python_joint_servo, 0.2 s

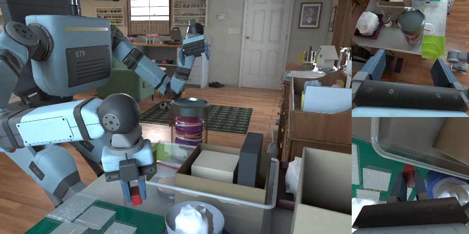R joints 44 53 -29 76 -113 97 -113, 647 -572 121, 8 14 -99, 87 48 13, 19. L joints 45 19 -22 115 72 -90 147, 560 99 332, 23 -79 -57, -96 -9 -26, 94. Torso joints 214. Camera 910 -1036 443, -34 89 -29, 93 36 1
right.servo_j([0.762, 0.930, -0.502, 1.334, -1.970, 1.699, -1.968])
right.gripper.move(0.019)
left.servo_j([0.778, 0.330, -0.379, 2.007, 1.258, -1.577, 2.569])
left.gripper.move(0.094)
torso.move(0.214)

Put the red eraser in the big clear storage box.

right.servo_j([0.813, 0.925, -0.481, 1.365, -1.972, 1.787, -1.856])
right.gripper.move(0.000)
